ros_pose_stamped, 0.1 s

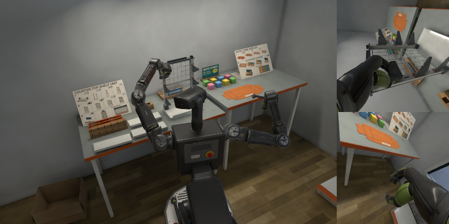R 289 -581 866, 7 -5 -100, 86 -50 8, 42, tips 15 18 124, 24 75 125, 6 75 125, -10 40 66, -21 39 59. L 629 88 1101, 66 14 -74, -20 98 1, 0, tips 16 -40 124, 24 -54 125, 6 -53 125, -10 -43 56, -22 -42 51. Base. Camera -1008 273 1798, 84 -10 -53, -16 -98 -7
right_pose: {position: {x: 0.2894, y: -0.5813, z: 0.8665}, orientation: {x: 0.866, y: 0.498, z: 0.018, w: 0.037}}
right_gripper: {position: 0.0420}
right_thumb: {thumb_x: 0.0146, thumb_y: 0.0182, thumb_z: 0.1242}
right_index: {index_x: 0.0238, index_y: 0.0751, index_z: 0.1253}
right_middle: {middle_x: 0.0059, middle_y: 0.0752, middle_z: 0.1251}
right_ring: {ring_x: -0.0098, ring_y: 0.0401, ring_z: 0.0657}
right_little: {little_x: -0.0211, little_y: 0.0395, little_z: 0.0591}
left_pose: {position: {x: 0.6288, y: 0.0882, z: 1.1007}, orientation: {x: -0.093, y: 0.928, z: 0.040, w: 0.360}}
left_gripper: {position: 0.0000}
left_thumb: {thumb_x: 0.0156, thumb_y: -0.0402, thumb_z: 0.1243}
left_index: {index_x: 0.0235, index_y: -0.0539, index_z: 0.1252}
left_middle: {middle_x: 0.0064, middle_y: -0.0535, middle_z: 0.1251}
left_ring: {ring_x: -0.0101, ring_y: -0.0426, ring_z: 0.0560}
left_little: {little_x: -0.0220, little_y: -0.0422, little_z: 0.0510}
base: {forward: 0.0000, left: 0.0000, turn_left: 0.000}

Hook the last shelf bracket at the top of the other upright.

right_pose: {position: {x: 0.2894, y: -0.5813, z: 0.8666}, orientation: {x: 0.866, y: 0.498, z: 0.018, w: 0.037}}
right_thumb: {thumb_x: 0.0147, thumb_y: 0.0176, thumb_z: 0.1242}
right_middle: {middle_x: 0.0056, middle_y: 0.0760, middle_z: 0.1251}
right_ring: {ring_x: -0.0098, ring_y: 0.0404, ring_z: 0.0658}
right_little: {little_x: -0.0209, little_y: 0.0395, little_z: 0.0592}
left_pose: {position: {x: 0.6264, y: 0.0876, z: 1.0966}, orientation: {x: -0.097, y: 0.921, z: 0.042, w: 0.374}}
left_thumb: {thumb_x: 0.0162, thumb_y: -0.0513, thumb_z: 0.1200}
left_index: {index_x: 0.0222, index_y: -0.0485, index_z: 0.1230}
left_middle: {middle_x: 0.0056, middle_y: -0.0485, middle_z: 0.1223}
left_ring: {ring_x: -0.0102, ring_y: -0.0429, ring_z: 0.0560}
left_little: {little_x: -0.0214, little_y: -0.0417, little_z: 0.0509}
